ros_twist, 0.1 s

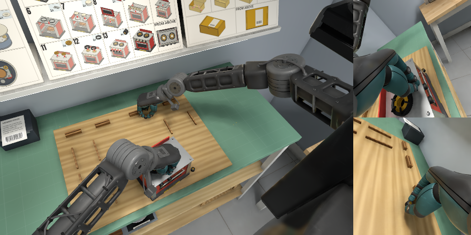R 649 -52 35, 6 7 -100, 59 80 9, 3, tips 15 33 125, 16 58 126, 7 44 67, -10 41 59. L 350 32 141, 1 -5 -100, -11 99 -5, 0, tips 15 -42 123, 23 -48 125, 7 -49 125, -10 -42 58. Base. Camera 113 222 798, 48 -39 -79, -55 -83 9

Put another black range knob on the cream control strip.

right_twist: {linear: {x: -0.009, y: -0.004, z: 0.038}, angular: {x: -0.04, y: -0.01, z: 0.00}}
right_gripper: {position: 0.000}
right_thumb: {thumb_x: 0.000, thumb_y: 0.000, thumb_z: 0.000}
right_index: {index_x: 0.000, index_y: 0.000, index_z: 0.000}
right_middle: {middle_x: 0.000, middle_y: 0.000, middle_z: 0.000}
right_ring: {ring_x: 0.000, ring_y: 0.000, ring_z: 0.000}
left_twist: {linear: {x: 0.000, y: 0.000, z: 0.000}, angular: {x: 0.00, y: 0.00, z: 0.00}}
left_gripper: {position: 0.000}
left_thumb: {thumb_x: 0.000, thumb_y: 0.000, thumb_z: 0.000}
left_index: {index_x: 0.000, index_y: 0.000, index_z: 0.000}
left_middle: {middle_x: 0.000, middle_y: 0.000, middle_z: 0.000}
left_ring: {ring_x: 0.000, ring_y: 0.000, ring_z: 0.000}
cmd_vel: {linear: {x: 0.000, y: 0.000}, angular: {z: 0.00}}
